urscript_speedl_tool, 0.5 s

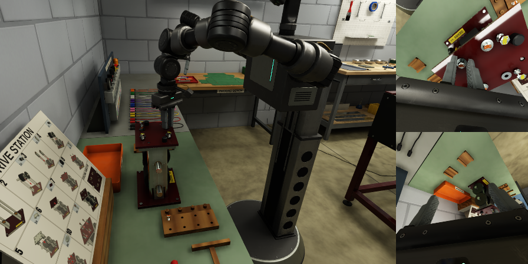R -107 271 1297, -15 88 -45, 95 0 -31, 100. L -97 368 824, 0 100 0, -61 0 -79, 20. Camera 1394, 2 43 90, 100 -4 0

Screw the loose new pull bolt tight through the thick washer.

speedl(in_tool([0.000, 0.000, 0.000, 0.00, 0.00, 0.00]), a=5) # right
rq_move(24) # right
speedl(in_tool([0.001, -0.003, -0.001, 0.00, 0.00, -0.46]), a=5) # left
rq_move(237) # left
